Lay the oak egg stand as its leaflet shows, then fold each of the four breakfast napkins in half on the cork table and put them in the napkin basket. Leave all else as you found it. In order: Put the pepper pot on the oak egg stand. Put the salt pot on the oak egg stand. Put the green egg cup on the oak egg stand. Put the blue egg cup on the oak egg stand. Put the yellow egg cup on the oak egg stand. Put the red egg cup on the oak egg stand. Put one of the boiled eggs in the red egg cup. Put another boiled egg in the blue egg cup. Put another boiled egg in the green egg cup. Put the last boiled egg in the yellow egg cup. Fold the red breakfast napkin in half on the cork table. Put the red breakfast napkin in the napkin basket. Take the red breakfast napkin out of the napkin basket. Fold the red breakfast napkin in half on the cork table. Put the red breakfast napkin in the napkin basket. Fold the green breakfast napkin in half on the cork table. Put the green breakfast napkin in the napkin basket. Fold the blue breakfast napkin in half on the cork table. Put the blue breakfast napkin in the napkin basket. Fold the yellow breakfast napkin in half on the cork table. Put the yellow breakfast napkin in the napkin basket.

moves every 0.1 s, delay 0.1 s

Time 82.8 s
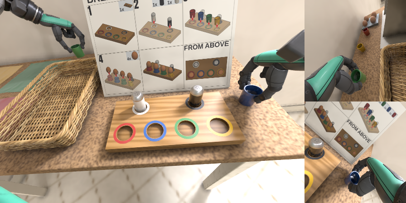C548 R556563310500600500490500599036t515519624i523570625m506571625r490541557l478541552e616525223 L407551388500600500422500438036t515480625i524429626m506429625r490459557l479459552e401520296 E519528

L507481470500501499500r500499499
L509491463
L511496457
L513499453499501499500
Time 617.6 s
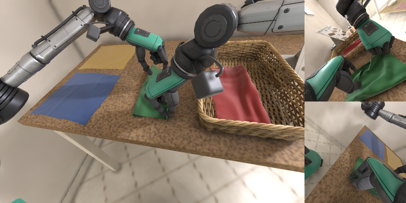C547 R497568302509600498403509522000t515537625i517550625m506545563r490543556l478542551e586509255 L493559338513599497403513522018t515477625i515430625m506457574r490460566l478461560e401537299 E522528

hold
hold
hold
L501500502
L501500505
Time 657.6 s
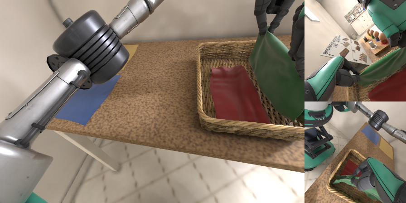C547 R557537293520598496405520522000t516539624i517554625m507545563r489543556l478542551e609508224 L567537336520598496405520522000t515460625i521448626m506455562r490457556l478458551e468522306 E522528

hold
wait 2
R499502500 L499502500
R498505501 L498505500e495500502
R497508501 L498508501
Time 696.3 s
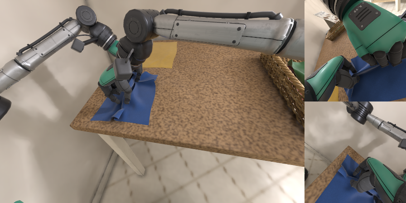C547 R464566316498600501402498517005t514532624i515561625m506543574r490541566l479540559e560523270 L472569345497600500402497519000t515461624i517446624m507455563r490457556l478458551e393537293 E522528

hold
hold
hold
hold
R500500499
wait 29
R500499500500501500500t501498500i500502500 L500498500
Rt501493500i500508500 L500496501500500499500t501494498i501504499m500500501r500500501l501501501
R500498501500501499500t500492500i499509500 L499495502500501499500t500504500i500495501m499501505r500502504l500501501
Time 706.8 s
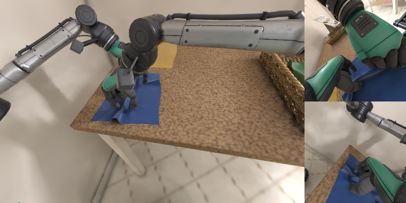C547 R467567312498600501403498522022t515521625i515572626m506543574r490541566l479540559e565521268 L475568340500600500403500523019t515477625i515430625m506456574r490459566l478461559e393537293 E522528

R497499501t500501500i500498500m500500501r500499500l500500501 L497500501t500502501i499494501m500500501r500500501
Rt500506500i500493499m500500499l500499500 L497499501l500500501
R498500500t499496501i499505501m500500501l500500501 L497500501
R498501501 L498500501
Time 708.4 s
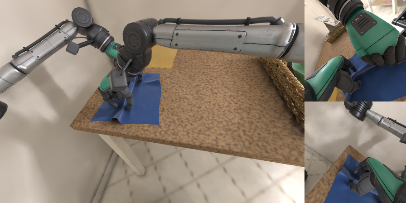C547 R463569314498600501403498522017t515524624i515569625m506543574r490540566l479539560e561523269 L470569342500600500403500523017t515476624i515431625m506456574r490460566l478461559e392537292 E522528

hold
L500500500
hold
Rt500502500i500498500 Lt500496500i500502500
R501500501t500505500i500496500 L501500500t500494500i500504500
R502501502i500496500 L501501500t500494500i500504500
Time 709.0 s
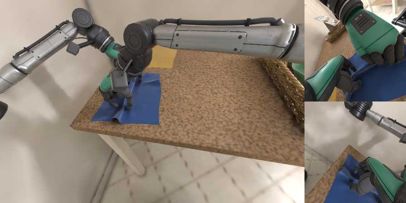C547 R464569314498600501403498522016t515525624i515569625m506543574r490540566l479539560e561523269 L470570342500600500403500523015t515474625i515432625m506456574r490460566l478461559e392538292 E522528

R502501503t500504500i500495500 L501501500t500495500i500504500
R501501503t500503500i500495500 L501501500t500496500i500504500
Rt500503500i500495500 Lt500496500i500504500e500496501
Rt500503500i500495500 Lt500496500i501505500
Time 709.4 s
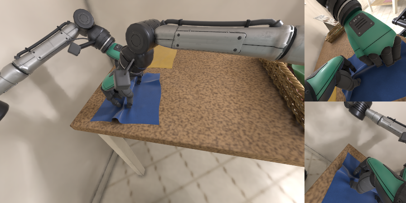C547 R464570315498600501403498522009t515530624i516564625m506543574r490540566l479539560e561523269 L471570342500600500403500522007t515468625i515436625m506456574r490460566l478461559e392538292 E522528

R500500500t500503500i500495500 L500499500t500495500i501505500
Rt500503500i501495500 Lt500495500i501505500
Rt500504500i501495500 Lt499495500i500505500
Rt500504500i501495500 Lt500495500i500505500
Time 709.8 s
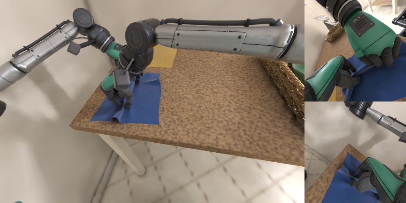C547 R464569316498600501403498522001t515534624i516557626m506543574r490540566l479539560e561523269 L471570342500600500403500523000t515462625i516442625m506456574r490460566l478461559e392536292 E522528

Rt500504500i501495500 Lt500495500i500505500
Rt500504500i501495499 Lt500494500i501505500
Rt500504500i501494498 Lt500494499i501506499
Rt499504500 Lt500493499i501507498
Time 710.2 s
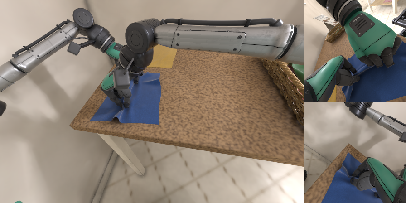C547 R464569316498600501403498522000t515537624i517552626m506543574r490540566l479539560e561523269 L471570342500600500403500522000t515460626i516445627m506456574r490460566l478461559e392536292 E522528

Rt500506500i500496499 Lt500494498
Rt500504499i500498500 Lt501489496i502511496m500500498r500500498l501500499
Rt501509497i501492497m500500498r500501499l500500499 Lt501483495i503518494m500500497r500500497l501500497
Rt501514495i502486495m500500497r500500497l501500497 Lt501482494i503518493m500500497
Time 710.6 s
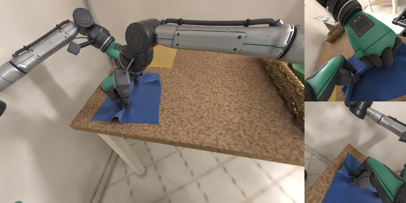C547 R464569315498600501403498522000t515538625i517552626m506543574r490540566l479539560e561523269 L471570342500600500403500522000t515460626i516445626m506456574r490460566l479461559e392536292 E522528

Rt502517494i502486494m500500497 Lm500500497r500500497l501500497
Rt502518494i503486494m500500497r500500497 Lm500500497r500500497l501499498
Rm500500497r500500497l501500498 Lm500500497l501499498
Rm500500497r500500497l500500498 Lm500500497r500500497l500500498
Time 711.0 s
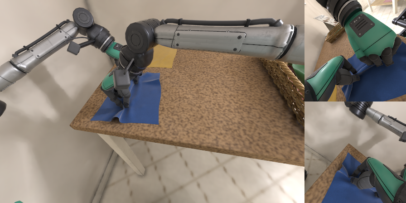C547 R464569316498600501403498522000t515538625i519551626m506543571r490540563l479539557e561523269 L471570342500600500403500522000t515459626i516445626m506456570r490460562l479461556e392536292 E522528

Ri494489495m500500497r500500497l500500498 Lm500500497l500500498
Ri493492497m500500497r500500497l500500498 Lm500500497r500500497l500500498
R500498500i495491496m500500497l500501498 L500499500m500500497r500499497l500499498
R501496500i500488495m500500497r500501498l500501498 L500497500
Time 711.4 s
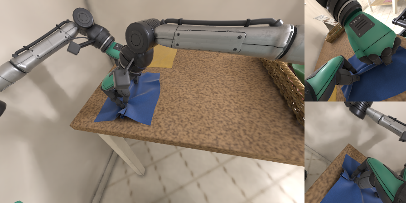C547 R464569316498600501403498523000t508545622i519548625m506543567r491540559l479539554e561523269 L471570342500600500403500523000t515459626i516445626m506456566r490460559l479460553e392536292 E522528

R501494500t510510498m500500497l500501498 L501495500m500499498l500499499
R500493499m500501498r499501499 L501493500r499499499l500499499
R500491499r499501499l500501499 L500491499
R500490499500500499500m500501499l500501499e498492499 L500490499r500499499
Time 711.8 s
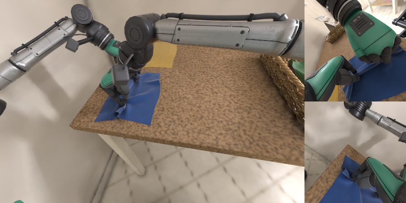C547 R464567315498600501403498522000t506545623i517549625m506544563r490541557l479541552e561523269 L471567342500600500403500522000t515459626i516445626m506455563r490459557l478459551e392536292 E522528

R501490500r500501499e498492499 L501490500r500499499
R500492500r500501499e499494499 L501491500
R500494500r500502499 L500494499r500499499
R500495500 L500495500
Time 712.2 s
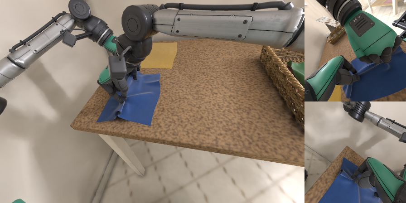C547 R465564316499600501403499523000t506545623i517549625m506545563r490542556l478542551e561520269 L471564343500600500403500522000t515459626i516445627m506455563r490458556l478458551e393535293 E522528

hold
hold
hold
R500496500 L500496500
R500492499 L500492500
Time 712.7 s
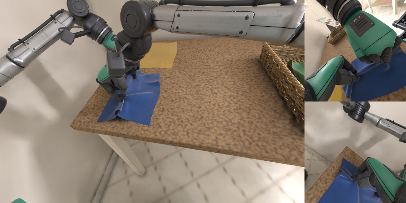C547 R465563316499600501403499523000t506545623i517549625m506545563r490543556l478542551e561520269 L471563343500600500403500523000t515459626i516445627m506455563r490457556l478458551e393535293 E522528

R500488499 L500487499
R500485500 L499484499
R500481500 L499481500
R500479500499500499500 L500480500
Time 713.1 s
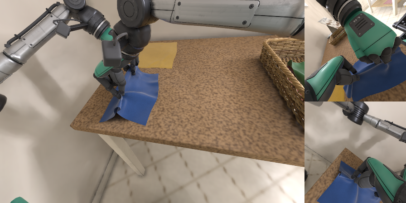C547 R465558316499600501403499523000t506545623i517549625m506545563r490543556l478542551e560518269 L471558343500600500403500522000t515459626i516445627m506455563r490457556l478458551e393534294 E522528

R499478500e495484497 L500479499
R499479500e495480496 L499478499
R499478499e496483496 L499478500
R500479499e496487497 L500479500
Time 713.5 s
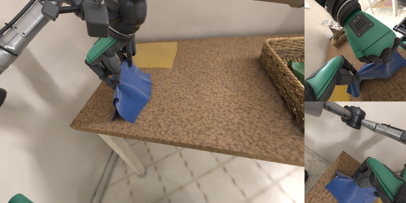C547 R465549316500600500403500522000t506545623i517549625m506545563r490543556l478542551e558512268 L471549342500600500403500522000t515459626i516445627m506455563r490457556l478458551e395532295 E522528

R500481500e497487496 L500481500
R500484500e497486496 L499484500
R500488500e496489496 L499488500
R500491500 L500491500
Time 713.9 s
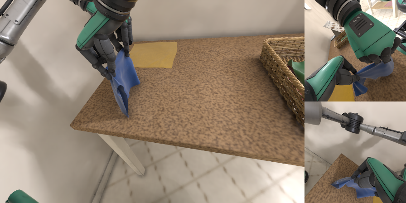C547 R464541316500600500403500523000t506545623i517549625m506545563r490543556l478542551e557506266 L470541343500600500403500522000t515459626i516445627m506455563r490457556l478458551e397530297 E522528

R500496500
R500498500
L500499499
L500499499
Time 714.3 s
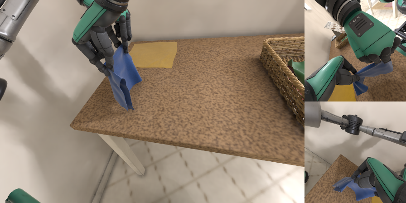C547 R464538316500600500403500522000t506545623i517549625m506545563r490543556l478542551e556504265 L470539343500600500403500522000t515459626i516445627m506455563r490457556l478458551e398529297 E522528

hold
hold
hold
hold
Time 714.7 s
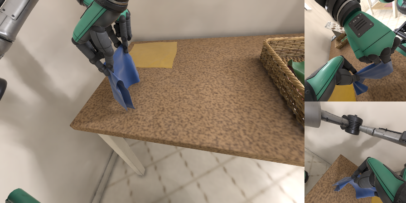C547 R464538316500600500403500522000t506545623i517549625m506545563r490543556l478542551e556504265 L470539343500600500403499522000t515459626i516445627m506455563r490457556l478458551e398529297 E522528

hold
hold
hold
hold
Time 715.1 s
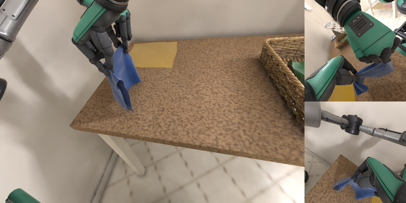C547 R464538316500600500403500522000t506545623i517549625m506545563r490543556l478542551e556504265 L470539343500600500403499522000t515459626i516445627m506455563r490457556l478458551e398529297 E522528

hold
hold
hold
hold
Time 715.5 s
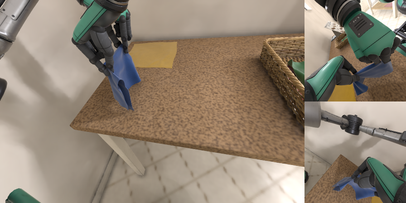C547 R464538316500600500403500523000t506545623i517549625m506545563r490543556l478542551e556504265 L470539343500600500403499522000t515459626i516445627m506455563r490457556l478458551e398529297 E522528

hold
hold
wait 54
R504501498 L504501499
R509502497 L509502498
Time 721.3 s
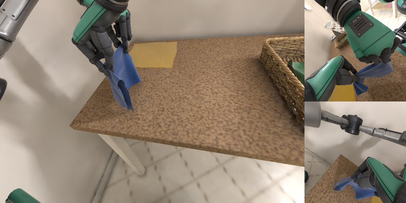C547 R464538316500600500403500523000t506545623i517549625m506545563r490543556l478542551e556504265 L470539343500600500403499522000t515459626i516445627m506455563r490457556l478458551e398529297 E522528

R515503497 L515503496
R519504496 L519504496
R523506495500500501500 L523506495
R525507494e527504493 L525507494
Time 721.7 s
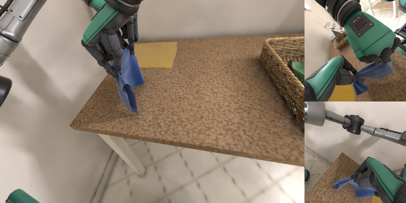C547 R469540314499600500403499523000t506545623i517549625m506545563r490543556l478542551e562505264 L475540342499600500403499522000t515459626i516445627m506455563r490457556l478458551e400530299 E522528

R526507494e526502491 L526507494500500501500e511499507
R526507494500500501500e525504491 L526507494e512498507
R526507493 L526506494501500501500e513499507
R526509493500500501500 L526509494501500502500e514501508
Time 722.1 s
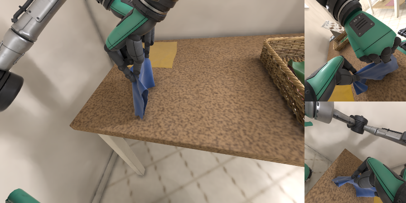C547 R481543312498600501403497523000t506545623i517549625m506545563r490543556l478542551e574507261 L487544339498600500403498523000t515459626i516445627m506455563r490457556l478458551e405530302 E522528

R525509494501500502500 L526509494e515500508
R525509495500500502500 L525509494500500502500
R522507495500500502500 L522506494501500502500
R519506495 L519506495
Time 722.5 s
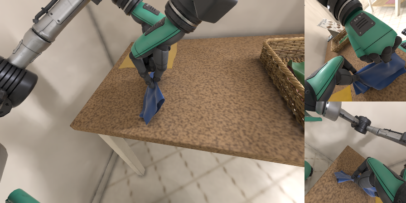C547 R492547309495600502403495523000t506545623i517549625m506545563r490543556l478542551e585511256 L498548336495600501403495523000t515459626i516445627m506455563r490457556l478458551e411530305 E522528

R514504497500500501500 L514505497
R510503498 L510503498500500501500
R505502498 L505501499
hold
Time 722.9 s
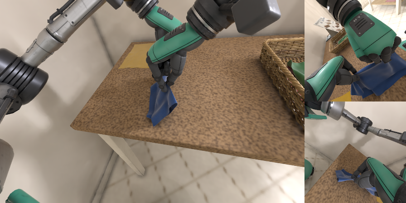C547 R499550308493600502403493523000t506545623i517549625m506545563r490543556l478542551e591514253 L505550335493600501403493522000t515459626i516445627m506455563r490457556l478458551e416531307 E522528

hold
hold
hold
hold
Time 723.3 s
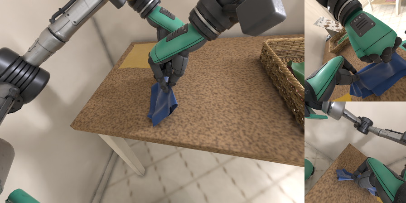C547 R499550308493600502403493523000t506545623i517549625m506545563r490543556l478542551e591514252 L505550335493600501403493523000t515459626i516445627m506455563r490457556l478458551e417531307 E522528

hold
hold
hold
R503502499 L503502499
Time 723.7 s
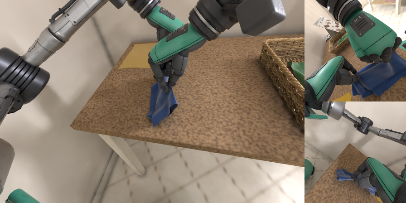C547 R499550308493600501403493523000t506545623i517549625m506545563r490543556l478542551e591514252 L505550335493600501403493523000t515459626i516445627m506455563r490457556l478458551e416531307 E522528

R507504498500500501500 L507504498
R511506497501500502500 L512507497500500501500
R515508496 L515508497501500502500
R518510495500500502500e514506488 L518510496501500502500
